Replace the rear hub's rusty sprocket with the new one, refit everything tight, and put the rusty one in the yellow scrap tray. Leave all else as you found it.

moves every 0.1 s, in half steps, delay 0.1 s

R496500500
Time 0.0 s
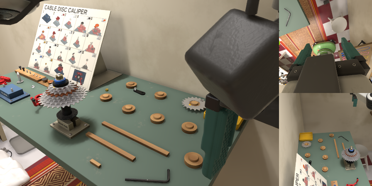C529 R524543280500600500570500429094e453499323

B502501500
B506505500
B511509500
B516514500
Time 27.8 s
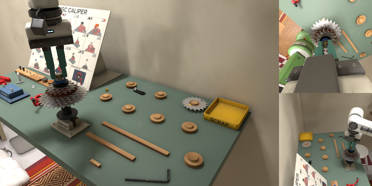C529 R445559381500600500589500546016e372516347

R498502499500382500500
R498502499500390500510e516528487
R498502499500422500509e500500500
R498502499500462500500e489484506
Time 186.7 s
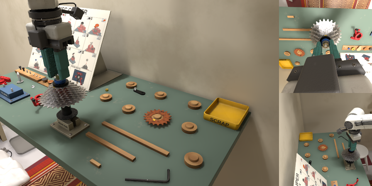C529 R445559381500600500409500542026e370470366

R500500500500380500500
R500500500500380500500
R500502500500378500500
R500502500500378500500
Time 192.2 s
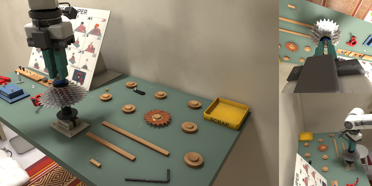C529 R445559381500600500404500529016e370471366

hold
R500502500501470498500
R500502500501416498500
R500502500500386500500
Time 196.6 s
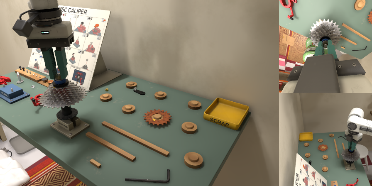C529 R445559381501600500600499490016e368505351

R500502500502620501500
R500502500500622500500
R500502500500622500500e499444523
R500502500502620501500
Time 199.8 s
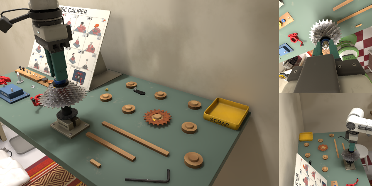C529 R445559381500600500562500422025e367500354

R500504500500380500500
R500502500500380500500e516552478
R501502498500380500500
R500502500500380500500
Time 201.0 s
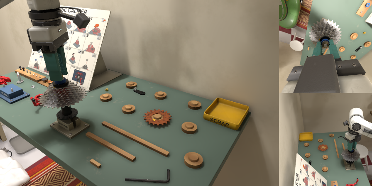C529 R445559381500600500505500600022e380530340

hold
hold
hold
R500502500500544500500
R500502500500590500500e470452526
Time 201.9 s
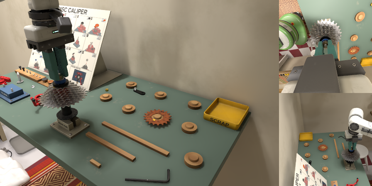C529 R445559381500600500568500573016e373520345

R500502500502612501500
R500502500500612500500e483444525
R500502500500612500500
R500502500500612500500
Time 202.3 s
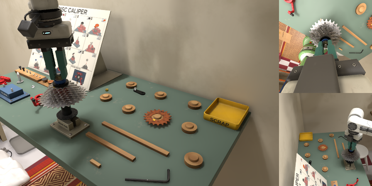C529 R445559381500600500600500502016e369509350

R500502500500610500500e492446525
R500502500502610501500
R500502500502612501500
R500502500500612500500
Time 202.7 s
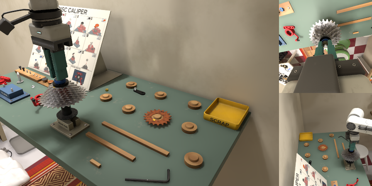C529 R445559381500600500571500430016e367498355

R500502500500612500500
R500502500500608500500e500452520
R500502500500582500500
R500502500500556500500
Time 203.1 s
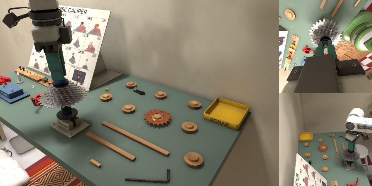C529 R445560381500600500500500400016e367489359

R500502500500542500500
R500502500500538500500
R500502500500528500500
R500502500500520500500
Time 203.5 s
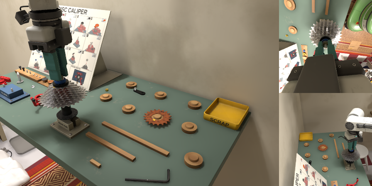C529 R445560381500600500465500406016e367485360

R500502500500496500500
hold
hold
hold
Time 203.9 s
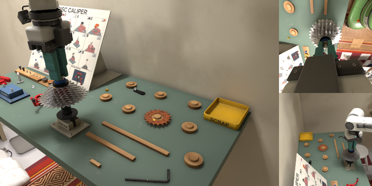C529 R445560381500600500463500407016e367485360

hold
R500502500500518500500
R500502500500536500500
R500502500500550500500
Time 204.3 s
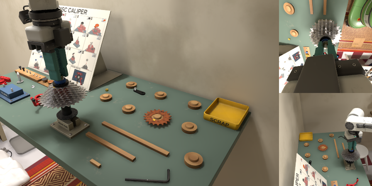C529 R445560381500600500456500410016e367485360

R500502500500556500500
R500502500500558500500
R500502500500558500500
R500502500500558500500
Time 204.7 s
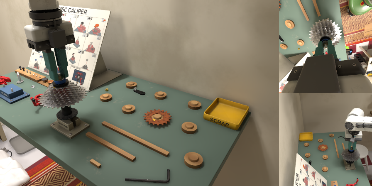C529 R445560381500600499425500433016e368481362

R500502500500558500500
R500502500500554500500
R500502500500552500500e505478509
R500502500500546500500
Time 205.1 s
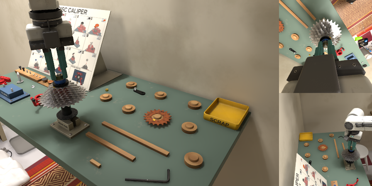C529 R445560381500600499406500466016e369478363

R500502500500540500500
R500502500500534500500
R500502500500528500518
hold
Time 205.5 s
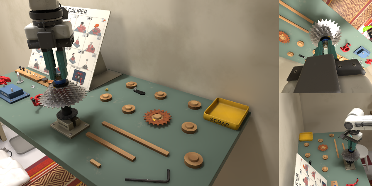C529 R445560381500600500400499491016e369475365

hold
hold
R500502500501502498500
hold
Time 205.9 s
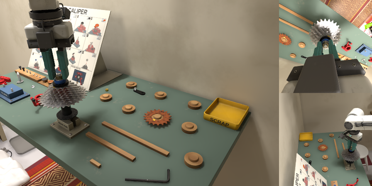C529 R445560382500600500400500495026e369475365

hold
hold
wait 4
Re497520492
Re492542484
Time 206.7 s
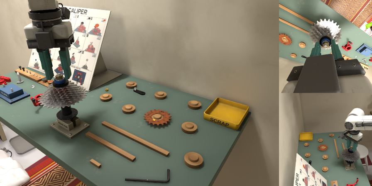C529 R445560381500600500400500496034e369475364

Re490558476
Re492564473
Re497562475
Re500540485
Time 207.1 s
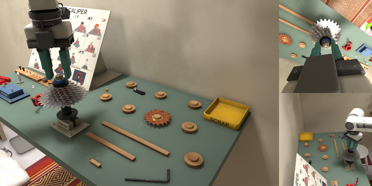C529 R445559381500600500400500496034e367486360

hold
hold
R501498498
R501486498
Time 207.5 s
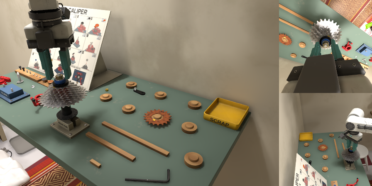C529 R445560382500600500400500496034e367491358

R503472499500498500540
R517472501500490500540
R537480505499478502540
R564494507499464502540
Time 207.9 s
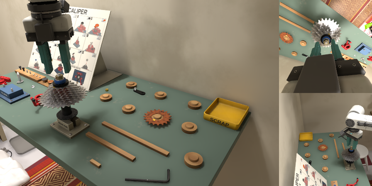C529 R447555381500600500400500493036e367489359

R583508509500454500540
R596518510502448501539
R600526509502448501500
R602532510500448500500
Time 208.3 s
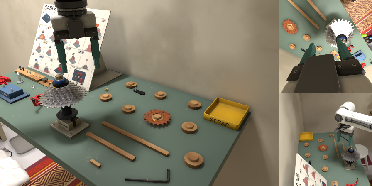C529 R462555383500600500407499463072e381495370

R600536509501448498500
R599540511501446498500
R598546510502446501500
R593554511502448501500
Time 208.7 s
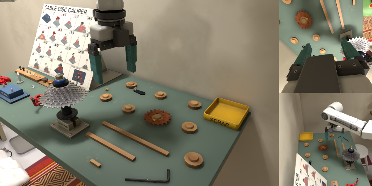C529 R483562385500600500427500431093e401505379

R588558508501448498500
R577566508501448498500
R564568507501448498500
R545564506502448501500
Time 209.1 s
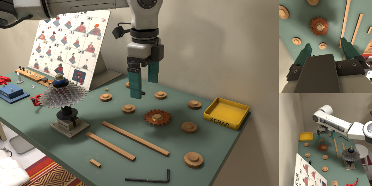C529 R500572387500600499454499411093e420515380

R526554504503448499500
R513540501503458499500
R504528500501470498500
R502514501500484500500
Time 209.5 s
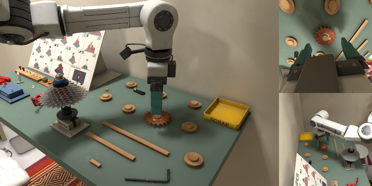C529 R508584388499600500489500401093e427523376

R499506502
hold
hold
hold
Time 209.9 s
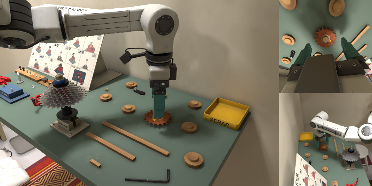C529 R509587388499600500499500400093e427524375

R501528498e501502498
R501552498
R500552500
R500536500
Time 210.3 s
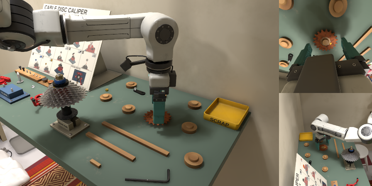C529 R509593388499600500499500400093e428525374

R500518500
R500508500
hold
R500502500501500498460
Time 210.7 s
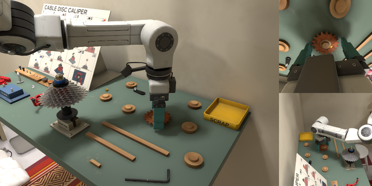C529 R509596388499600500499500400093e428527373

R500502500501500498460
R498502499500500500460
R500502500500500500460
R501502498500500500460
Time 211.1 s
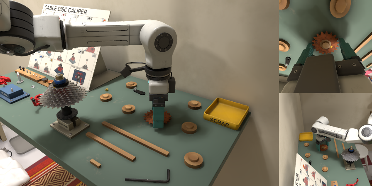C529 R509596388500600500499500400082e428527372

R500502500500500500490
R500502500500500500490
R500502500500500500490
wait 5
R500488500
R502472501
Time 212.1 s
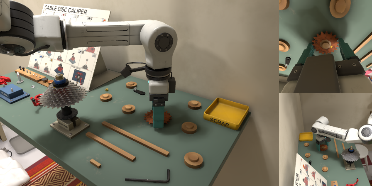C529 R509596388500600500499500400078e428527372

R516454502
R536444502
R563442505500498500500
R584448507
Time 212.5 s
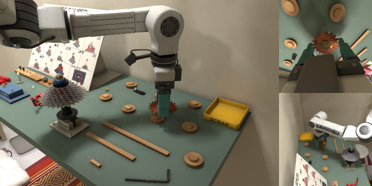C529 R514586388500600500499500400078e430524375

R597460506500498500500e597462523
R604470506500498500500e602460514
R605478507500496500500
R605486509
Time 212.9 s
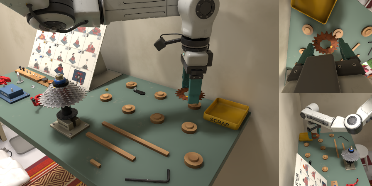C529 R531579389500600500500500400078e449517379

R603498508501498498500
R596508508501498498500
R576520506501496498500
R552528506
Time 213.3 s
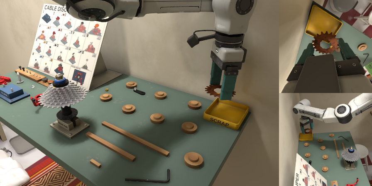C529 R555577391499600499503499400078e472510376

R526530504503498499500
R512526503
R504516502
hold
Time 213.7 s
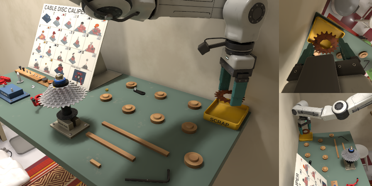C529 R560583391500600500504500400078e481509371

hold
R498502499
hold
R498520499
R498550499
R496566498
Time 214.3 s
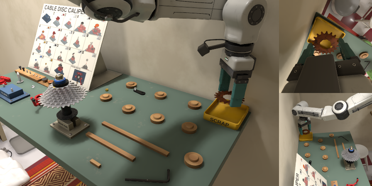C529 R560584392500600500504500400078e481510371

R498558499
R500542500
R500528500
R500518500500500500510
